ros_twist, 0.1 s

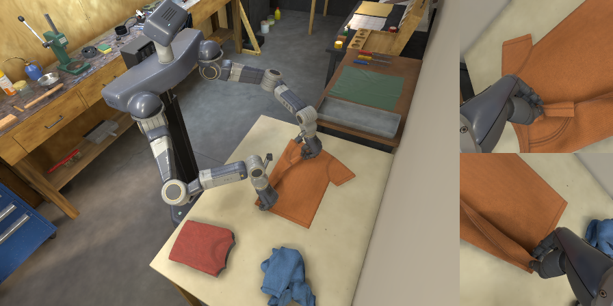R 531 -150 831, -40 0 -92, 92 0 -40, 1, tips 15 37 124, 21 52 126, 4 53 124, -13 51 122, -28 53 110. L 596 156 830, -40 0 -92, -92 0 40, 0, tips 15 -39 124, 21 -52 126, 3 -50 125, -13 -51 122, -28 -52 110. Base. Camera 823 -708 1859, -41 53 -75, 85 51 -10

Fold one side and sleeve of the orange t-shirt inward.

right_twist: {linear: {x: 0.011, y: 0.002, z: -0.005}, angular: {x: 0.06, y: -0.26, z: 0.01}}
right_gripper: {position: 0.034}
right_thumb: {thumb_x: -0.002, thumb_y: -0.070, thumb_z: 0.016}
right_index: {index_x: -0.005, index_y: 0.056, index_z: 0.002}
right_middle: {middle_x: 0.010, middle_y: 0.049, middle_z: 0.006}
right_ring: {ring_x: 0.008, ring_y: 0.039, ring_z: -0.008}
right_little: {little_x: 0.005, little_y: 0.022, little_z: -0.007}
left_twist: {linear: {x: 0.012, y: 0.000, z: 0.001}, angular: {x: 0.05, y: -0.33, z: 0.00}}
left_gripper: {position: 0.034}
left_thumb: {thumb_x: -0.002, thumb_y: 0.069, thumb_z: 0.003}
left_index: {index_x: 0.000, index_y: -0.054, index_z: -0.007}
left_middle: {middle_x: 0.000, middle_y: -0.055, middle_z: 0.005}
left_ring: {ring_x: 0.003, ring_y: -0.042, ring_z: -0.006}
left_little: {little_x: 0.008, little_y: -0.024, little_z: -0.007}
cmd_vel: {linear: {x: 0.000, y: 0.000}, angular: {z: 0.00}}
